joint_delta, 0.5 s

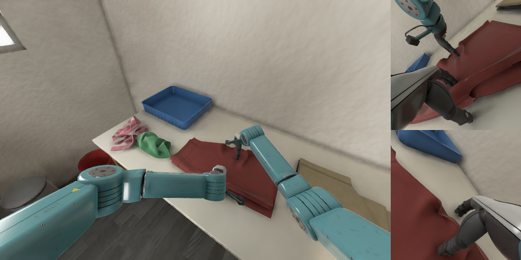R joints 46 11 -26 60 8 -62 29, 639 -215 16, -3 0 -100, 99 -16 -3, 85, tips 15 -3 124, 21 97 125, 4 96 125. L joints 62 1 -96 84 17 -72 81, 447 -96 16, 4 -1 -100, -96 26 -4, 78, tips 15 0 124, 21 -93 125, 4 -93 125. Torso joints 338. Base. Head 0 42. Camera 141 0 600, 74 0 -67, 0 -100 0

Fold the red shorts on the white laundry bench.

R483505500527497489505453t501533499i499478501m500488500 L502493504479509511490479t501482500i499512500m500506500 B500500500
